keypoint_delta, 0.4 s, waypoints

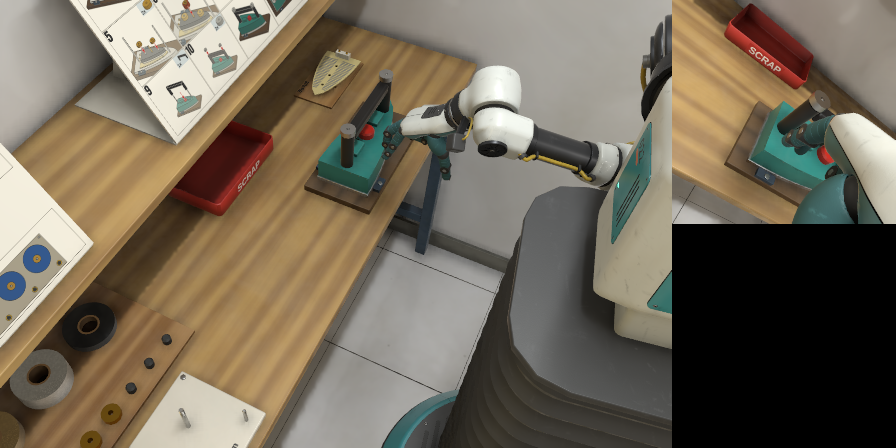R 154 864 808, 0 100 1, -87 0 49, 96, tips 15 -12 123, 24 105 125, 6 106 125, -10 40 66, -21 39 60. Base. Camera 1035, 1 79 61, 100 -1 0

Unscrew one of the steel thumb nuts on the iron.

R504500504499501500499501500t500500500i500501500m500500500r500500500l500500500 B499499500
